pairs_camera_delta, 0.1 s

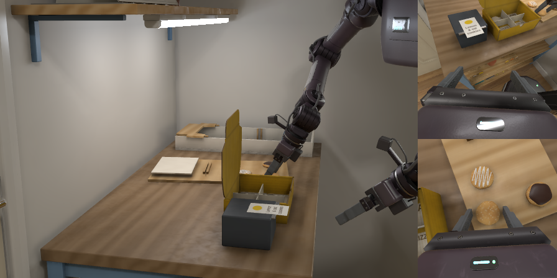R 194 105 1628, -46 80 39, 39 -22 89, 70. L 315 154 1115, -57 52 64, 67 -16 72, 110. Base. Camera 509, 0 -97 -23

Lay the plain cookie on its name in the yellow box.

R: position x=+1 y=+0 z=+0 rotation rx=-0.1 ry=+0.0 rz=+0.0 grip=-4 | L: position x=+0 y=+0 z=+0 rotation rx=+0.0 ry=+0.0 rz=+0.1 | base forward=+0 left=+0 turn_left=+0.0
